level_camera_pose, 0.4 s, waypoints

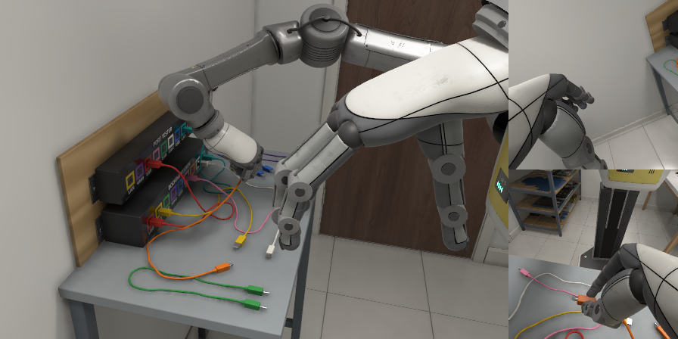R -6 451 863, 4 88 47, 92 16 -37, 0, tips 17 39 133, 17 61 135, 7 49 68, -11 46 60. L 97 189 286, 0 100 0, 100 0 -8, 104, tips 9 10 133, 25 -112 135, 6 -113 135, -11 -113 131. Base. Camera 585, 2 46 89, 100 -4 0
R498613466504588547592516463000t500500500i500500500m500500500r500500500 L524547321500600500600500492104t500500500i500500500m500500500r500500500 B500500500

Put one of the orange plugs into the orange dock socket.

R497612481486585550599512507000t503525490i505476489m500499500r500499501
